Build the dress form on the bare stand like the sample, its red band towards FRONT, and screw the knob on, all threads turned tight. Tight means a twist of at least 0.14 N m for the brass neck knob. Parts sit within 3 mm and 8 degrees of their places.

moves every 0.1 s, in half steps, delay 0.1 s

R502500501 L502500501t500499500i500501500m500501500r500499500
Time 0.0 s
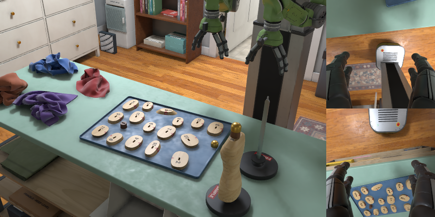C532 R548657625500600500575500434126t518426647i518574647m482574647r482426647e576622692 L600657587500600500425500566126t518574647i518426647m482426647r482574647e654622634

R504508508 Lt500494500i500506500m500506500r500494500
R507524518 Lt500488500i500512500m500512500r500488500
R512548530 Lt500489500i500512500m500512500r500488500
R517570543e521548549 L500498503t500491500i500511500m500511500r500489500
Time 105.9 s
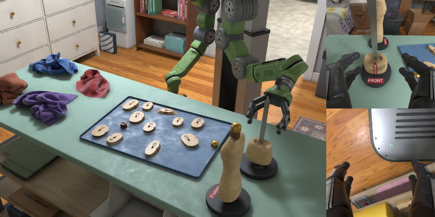C532 R510797708500600500550500413126t518426647i518574647m482574647r482426647e555683743 L581672511447547429420500559087t518551646i518448647m482449647r482551647e586674621

L427430529t500491500i500511500m500512500r500489500e487486507
L428430502t500495500i500511500m500505500r500490500e492484481
L425432483t500497500i500505500m500505500r500495500
L420436479t500496500i500504500m500504500r500496500
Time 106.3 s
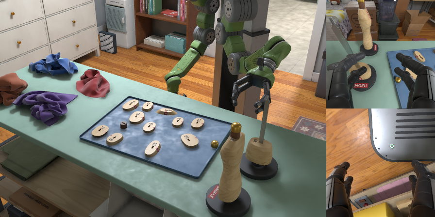C532 R510798708500600500550500413126t518426647i518574647m482574647r482426647e555683743 L565658518448548429420500560063t518539646i518461647m482461647r482539647e583672623

L415440485500502500500t500497500i500504499m500505499r500496499e483478459
L412448506t500491499i500514498m500513498r500486498e479490469
L411458527500502500500t500498500i500503500m500503500r500496500e475494490
L408468538500502500500t500501501i500497501m500498501r500503501e475494503
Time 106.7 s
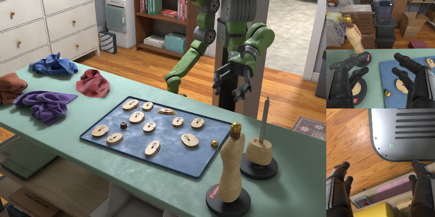C532 R510798708500600500550500413126t518426647i518574647m482574647r482426647e555684743 L547646515447548430420500560050t518534646i518468646m482467646r482532646e579667615

L405478538t500503501r500507501e474494508
Re500498500 L402494528500502500500t500502500i500496500e470502502
L398504517
L398518507500502500500
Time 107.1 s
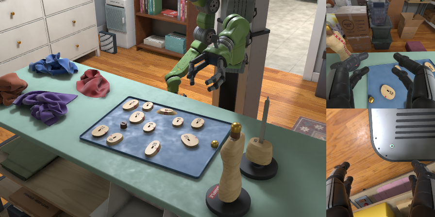C532 R510798708500600500550500413126t518426647i518574647m482574647r482426647e555683743 L526641522447549431421500561053t518535647i518466647m482466647r482534647e573667616

L401528504
L404536504502502501500
L407540506
L409548510500502500500
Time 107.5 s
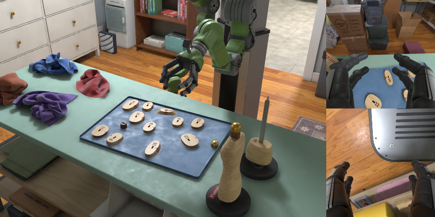C532 R510798708500600500550500413126t518426647i518574647m482574647r482426647e555683743 L504647523446549431421500561054t518535647i518465647m482466647r482535647e566668615

L412554513
L415556515500502500500
L417560517
L421564517
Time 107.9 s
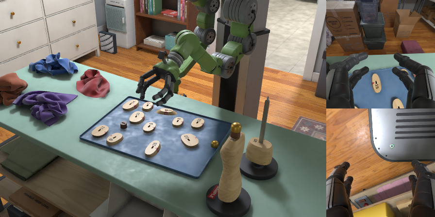C532 R510798708500600500550500413126t518426647i518574647m482574647r482426647e555683743 L484658526446550432422500562054t518535647i518465647m482465647r482535647e559671616

L424566520
L427568522500502500500
L429572523
L434576523
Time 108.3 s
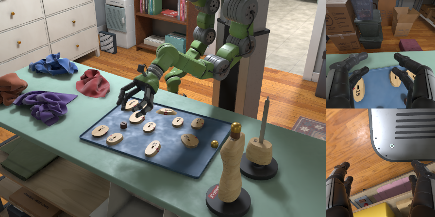C532 R510798708500600500550500413126t518426647i518574647m482574647r482426647e555683743 L466672530446550433422500563054t518535647i518465647m482465647r482535647e554674617

L440578522
L455568519
L473554512
L488538506
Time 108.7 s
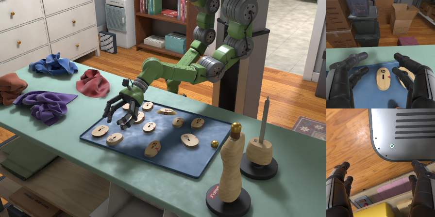C532 R510798708500600500550500413126t518426647i518574647m482574647r482426647e555683743 L452688535446550433422500563054t518535647i518465647m482465647r482535647e549676618

L498524503
L500512503
hold
hold
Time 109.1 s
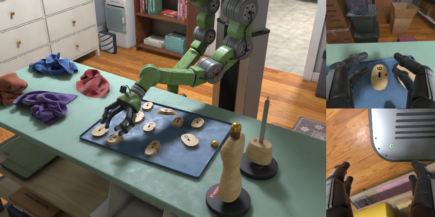C532 R510798708500600500550500413126t518426647i518574647m482574647r482426647e555683743 L451694536446550433422500563054t518535647i518465647m482465647r482535647e549678618

hold
hold
L503498500
L504498498
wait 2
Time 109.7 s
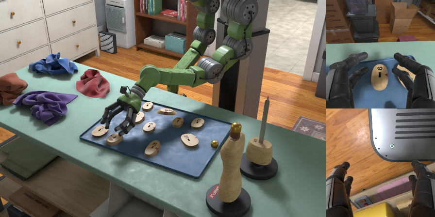C532 R510798708500600500550500413126t518426647i518574647m482574647r482426647e555683743 L451695535445550433422500563054t518535647i518465647m482465647r482535647e549678618

hold
L503510500500502500500
L503524500
L503530500500502500500
L502526501
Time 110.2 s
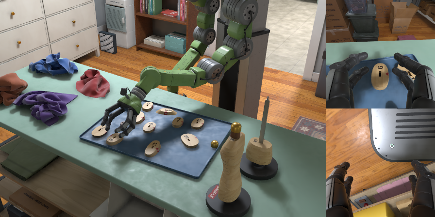C532 R510798708500600500550500413126t518426647i518574647m482574647r482426647e555683743 L451697535445550433423500564054t518535647i518465647m482465647r482535647e549679618

L502518501
L502514501
L502508501
L502504501
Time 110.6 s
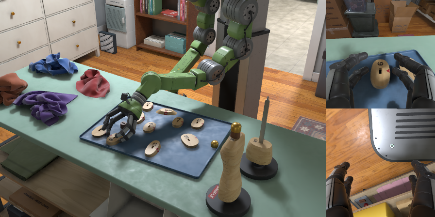C532 R510798708500600500550500413126t518426647i518574647m482574647r482426647e555683743 L451702535444550434423500564054t518535647i518465647m482465647r482535647e550680619

hold
hold
Lm500508500r500498500
Lm500504502r500495501
Lm500510498r500490498
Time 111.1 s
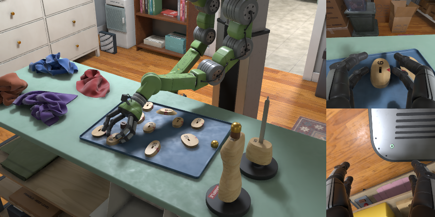C532 R510798708500600500550500413126t518426647i518574647m482574647r482426647e555683743 L451703535444550434423500564054t518535647i518465647m482467647r482535647e550680619

Lm500510498r500490498
Lm500510498r500490498
Lm500510498r500490498
hold
Lm500510497
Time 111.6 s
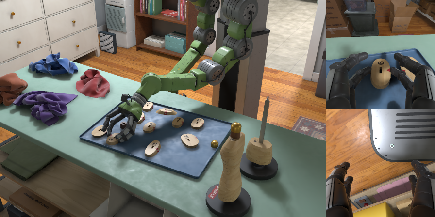C532 R510798708500600500550500413126t518426647i518574647m482574647r482426647e555683743 L451703535444550434423500564054t518535647i518465647m482472647r482530646e550680619

hold
hold
L502476501
L500454500500502500500
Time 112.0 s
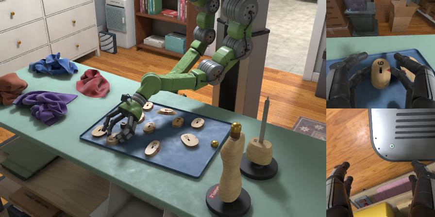C532 R510798708500600500550500413126t518426647i518574647m482574647r482426647e555683743 L451703535445550434423500564054t518535647i518465647m482472647r482530646e550680619

L492432494500514500500
L484418488500526500500
L478422486500534500500
L477438484500536500500
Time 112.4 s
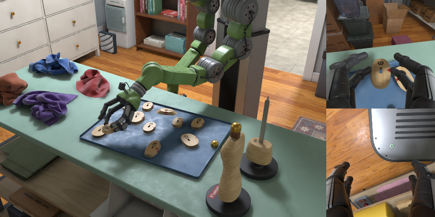C532 R510798708500600500550500413126t518426647i518574647m482574647r482426647e555683743 L448687534436550441432500574054t518535647i518465647m482472647r482530646e548676616

L481456485500532500500
L486472489500524500500
L492486494502516501500
L496492499502510501500
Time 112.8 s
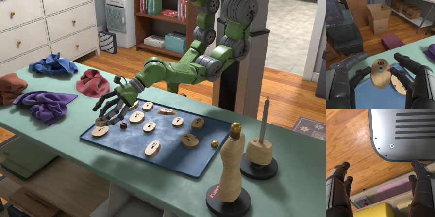C532 R510798708500600500550500413126t518426647i518574647m482574647r482426647e555683743 L443679531425550456449500586054t518535647i518465647m482472647r482530646e545670608

hold
hold
hold
B499502500
B494507500
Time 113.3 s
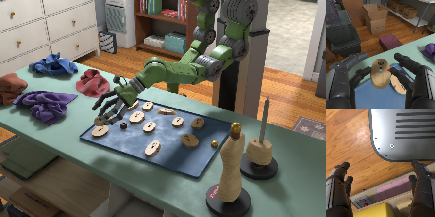C532 R510798708500600500550500413126t518426647i518574647m482574647r482426647e555683743 L443679531424550459452500588054t518535647i518465647m482472647r482530646e545669607

L503496500 B488515500
B482523500
B476530500
B471536500
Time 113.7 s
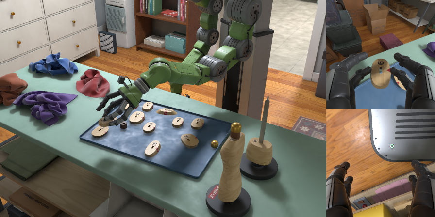C532 R517798705500600500550500413126t518426647i518574647m482574647r482426647e562683741 L449679529424550458452500588054t518535647i518465647m482472647r482530646e552669604

B467542500
B464546500
B461549500
B459551500
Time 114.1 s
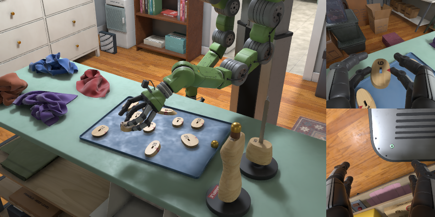C532 R538798696500600500550500413126t518426647i518574647m482574647r482426647e583683732 L471679520424550459452500588054t518535647i518465647m482472647r482530646e574669595

B458552501
B458552501
B460551500
L499500502 B462549500
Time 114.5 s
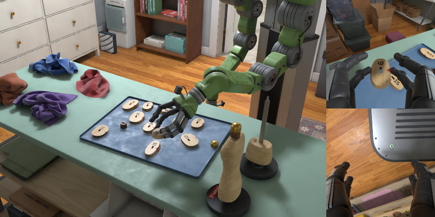C532 R566797686500600500550500414126t518426647i518574647m482574647r482426647e610683722 L499679509424550458452500588054t518535647i518465647m482472647r482530646e601669585

B465544500
B468541498
B473536498
B478528500
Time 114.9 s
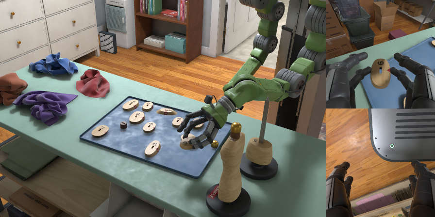C532 R589797675500600501550501414126t518426647i518574647m482574647r482426647e635683712 L521681497424551459452499588054t518535647i518465647m482472647r482530646e625670576

B483520501
B489512501
hold
hold
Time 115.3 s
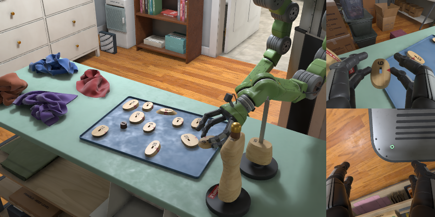C532 R601797672500600500550500413126t518426647i518574647m482574647r482426647e647683707 L534678495424550459452499588054t518535647i518465647m482472647r482530646e637670573

hold
hold
hold
hold
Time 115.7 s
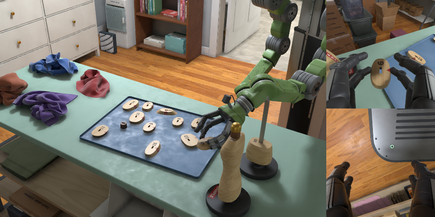C532 R601797672500600500550500413126t518426647i518574647m482574647r482426647e647683707 L533679495424550459452500588054t518535647i518465647m482472647r482530646e637670573

hold
hold
hold
hold
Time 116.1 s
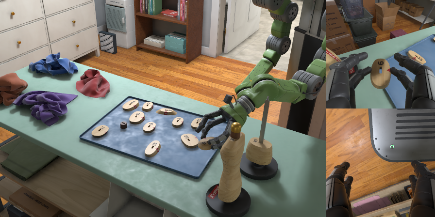C532 R601797672500600500550500414126t518426647i518574647m482574647r482426647e647683708 L534679495424550459452499588054t518535647i518465647m482472647r482530646e637670573

L515484514500502500500
L526468525500506500500
L533444533498514499500
L533422536498520499500
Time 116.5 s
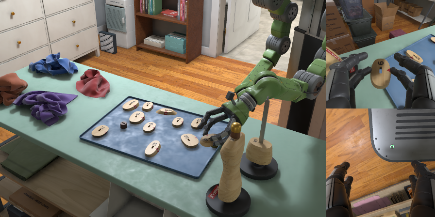C532 R601797672500600500550500413126t518426647i518574647m482574647r482426647e647683708 L536675497423550460454499589054t518535647i518465647m482472647r482530646e639670574

L525406530500524500500
L517400521500528500500
L513398513500530500500
L512398507502534501500
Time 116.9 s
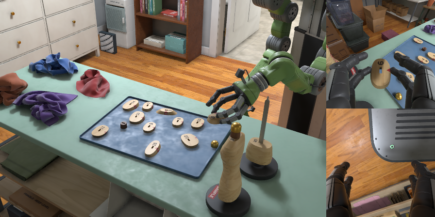C532 R601797672500600500550500413126t518426647i518574647m482574647r482426647e647683708 L541656503418550473469500595054t518535647i518465647m482472647r482530646e640663571

L516404502500538500500
L523414500500538500500
L530428498500538500500
L535442494500538500500
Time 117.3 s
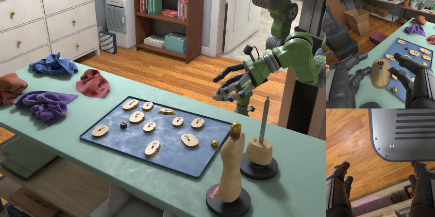C532 R601797672500600500550500413126t518426647i518574647m482574647r482426647e647683708 L545636504413550496495500600054t518535647i518465647m482472647r482530646e638649560

L543458490500538500500
L550470488500538500500
L560484488500538500500
L567494488500538500500
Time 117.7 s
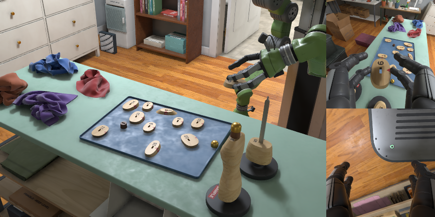C532 R601797672500600500550500413126t518426647i518574647m482574647r482426647e647683708 L553626501416550520524500597054t518535647i518465647m482472647r482530646e639635549

L575504487502536501500e515456441
Re484504501 L580514488503536500500e517464442
L570522491501530498500e512476449
Re486506502 L554526496500520500500e509486462
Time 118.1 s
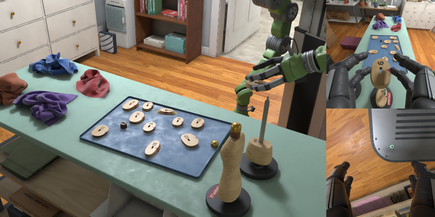C532 R601797672500600500550500413126t518426647i518574647m482574647r482426647e647683707 L569627498425549543550500587054t518535647i518465647m482472647r482530646e644626540

L532526502498512499500e502496471
L515522507500506497500e496502476
L505514509e495500481
Le493498482
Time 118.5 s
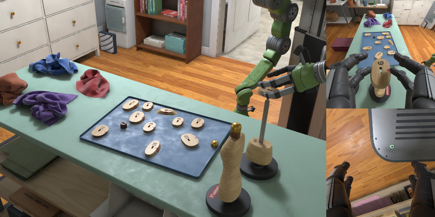C532 R601797671500600500550500413126t518426647i518574647m482574647r482426647e647683707 L577632496430550551558500581054t518535647i518465647m482472647r482530646e646625537

hold
hold
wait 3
L503502510
hold
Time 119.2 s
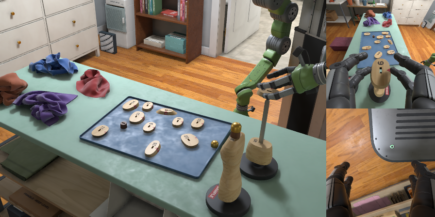C532 R601797672500600500550500413126t518426647i518574647m482574647r482426647e647683708 L577633497430550551559500581054t518535647i518465647m482472647r482530646e646625537

hold
hold
L504502508500502500500
L503504510500504500500
L503506510
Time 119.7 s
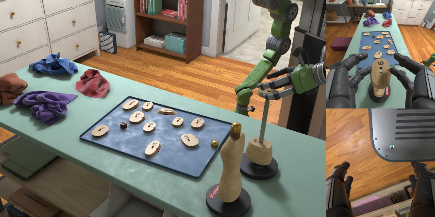C532 R601797672500600500550500413126t518426647i518574647m482574647r482426647e647683707 L577633497430550551559500581054t518535647i518465647m482472647r482530646e646626537

L504508508
hold
L505504506
hold
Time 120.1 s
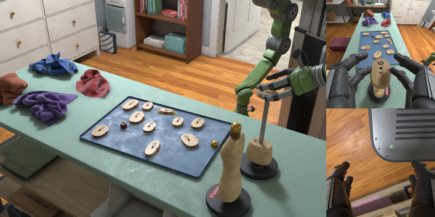C532 R601797672500600500550500413126t518426647i518574647m482574647r482426647e647683707 L577634497431550552560500580054t518535647i518465647m482472647r482530646e646626537

hold
hold
L504504508
L504510508499502502500
L502514507
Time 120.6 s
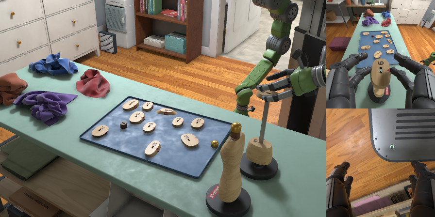C532 R601797672500600500550500413126t518426647i518574647m482574647r482426647e647683708 L577635497431550552560500580054t518535647i518465647m482472647r482530646e646626537

L502516507500500500500
L504516508
L504516508
L504524508
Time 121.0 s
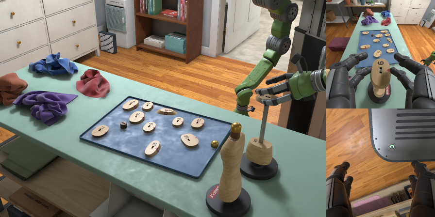C532 R601797671500600500550500413126t518426647i518574647m482574647r482426647e647683708 L577638497431550552560500580054t518535647i518465647m482472647r482530646e646629537

L504536508
L502550507
L502562507
L504568508
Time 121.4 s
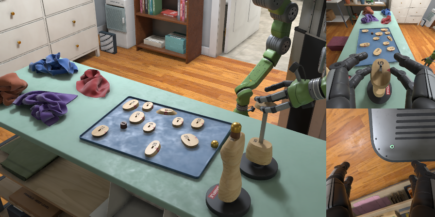C532 R601797672500600500550500413126t518426647i518574647m482574647r482426647e647683708 L577646497431550552560500580054t518535647i518465647m482472646r482530646e646634538

L504568508
L502566507
L502566507
Re486502502 L504566508e497540485
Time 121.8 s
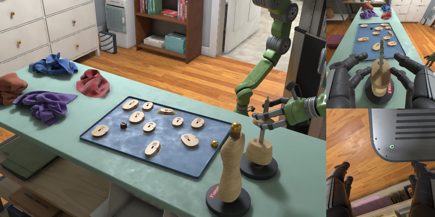C532 R601797672500600500550500413126t518426647i518574647m482574647r482426647e647683707 L577661497431550553561500580054t518535647i518465647m482472646r482530646e647643539

L504566508
L502552507
L502536507
L504522508
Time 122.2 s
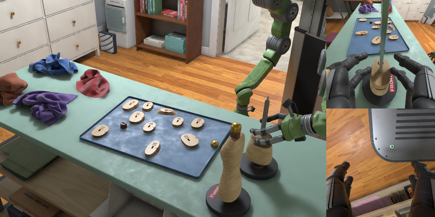C532 R601797671500600500550500413126t518426647i518574647m482574647r482426647e647683707 L577675497431550553561500580054t518535647i518465647m482472646r482530646e647652539

L504510508
L504504508
L502502507
hold
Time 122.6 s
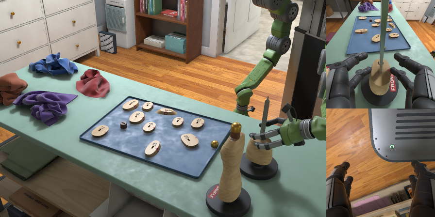C532 R601797672500600500550500413126t518426647i518574647m482574647r482426647e647683707 L577678497431550553561500580054t518535647i518465647m482472646r482530646e647654540

hold
Lm500507499r500493499
Lm500503500r500497500
Lm500499500r500501500
Lt500502500i500498500m500499500r500501500
Lt500503500i500497500m500498500r500502500
L504500508m500498500
Lt500499500i500499500
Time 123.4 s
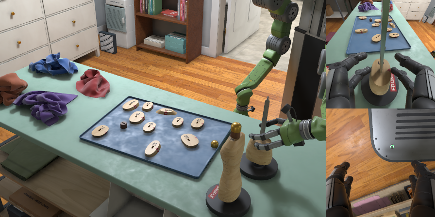C532 R601797672500600500550500413126t518426647i518574647m482574647r482426647e647683707 L577678497431550553561500580058t518537646i518463647m482470647r482532647e647654539

Lt500499500i500501500r500501500
Li500501500m500496500r500504500
Lm500494500
hold
L506498505
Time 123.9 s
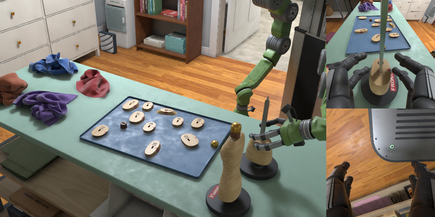C532 R601797672500600500550500413126t518426647i518574647m482574647r482426647e647683707 L577678497431550553561500580058t518537647i518463647m482465647r482535647e647654540

L509496502
L518492496
L531486489
L552470482500496500500
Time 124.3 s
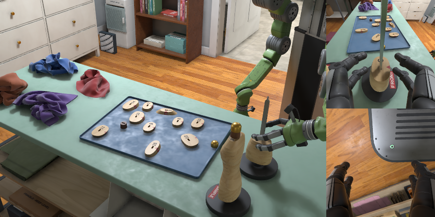C532 R601797672500600500550500413126t518426647i518574647m482574647r482426647e647683707 L579677496431550553561500580058t518537647i518463647m482464647r482536647e648653539

L570460481500488500500
L572458505500478500500
L563460533500470500500
L558460550500464500500
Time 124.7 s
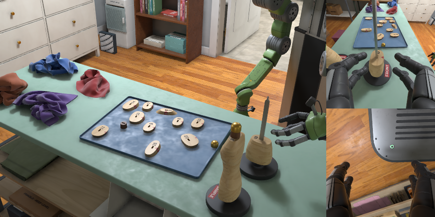C532 R601797671500600500550500413126t518426647i518574647m482574647r482426647e647683707 L593669493425550543550500587058t518537647i518463647m482463647r482536647e656651541

L560458556500462500500e541548575
Re488504503 L548464565501460498500e530550579
L525474575501460496500
L487490576500468493500
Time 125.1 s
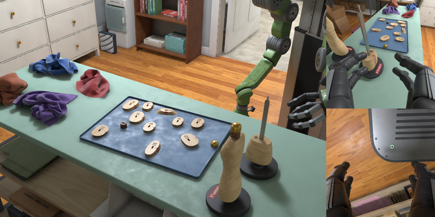C532 R601797672500600500550500413126t518426647i518574647m482574647r482426647e647683708 L603661504416551517521501598058t518537647i518463647m482463647r482536647e665662562

L448510568500482490500
L424526560500492490500
L417532552500496490500
L415534548500498490500
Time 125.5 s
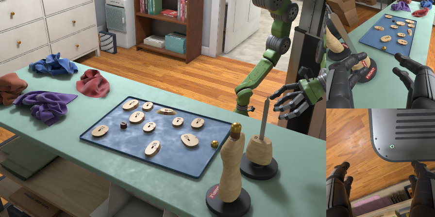C532 R601797672500600500550500413126t518426647i518574647m482574647r482426647e647683707 L591664518418558506507500600058t518537647i518463647m482463647r482536647e663669577

L417534549500498490500
L417532549499498492500
L415532548497498490500
L413534544499496492500
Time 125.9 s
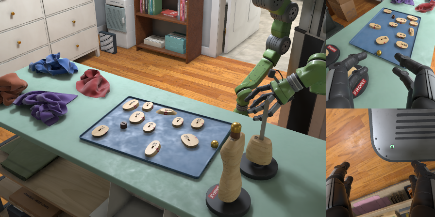C532 R601797672500600500550500413126t518426647i518574647m482574647r482426647e647683708 L573671527423564504505500600058t518537647i518463647m482463647r482536647e657672581

L412534538500496493500
L417534517500492497500
L424534487500484507500
L444528454498478516500
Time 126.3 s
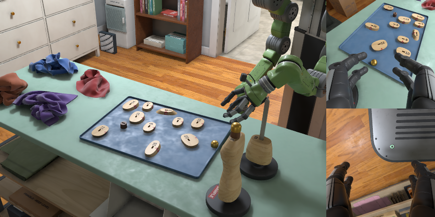C532 R601797672500600500550500413126t518426647i518574647m482574647r482426647e647683708 L554678532426567500500499600058t518537647i518463647m482463647r482536647e650673582

L468518427496476522500
L486512423496478525500
L496508436497484520500
L500504454496488515500
